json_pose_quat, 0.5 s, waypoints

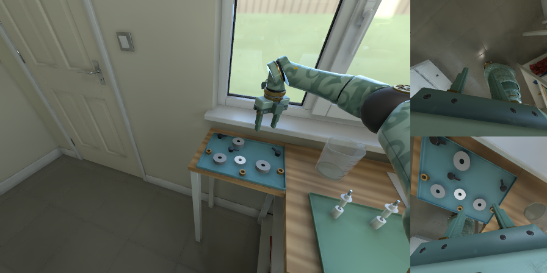R 574 -476 185, 0 0 -100, -10 -99 0, 62. L 401 403 227, 0 1 -100, -1 -100 -1, 46. Base. Head -24 37. Camera 168 -36 551, 73 -33 -60, -41 -91 0
{"right": {"position": [0.574, -0.476, 0.185], "rotation": [0.001, 0.999, -0.051, 0.001], "gripper": 0.062}, "left": {"position": [0.401, 0.403, 0.227], "rotation": [0.003, -1.000, 0.003, -0.002], "gripper": 0.046}, "base": [0.000, 0.000, 0.000], "head": [-0.421, 0.648]}

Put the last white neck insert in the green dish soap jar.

{"right": {"position": [0.594, -0.395, 0.063], "rotation": [0.001, 0.999, -0.049, 0.001]}, "head": [-0.420, 0.648]}
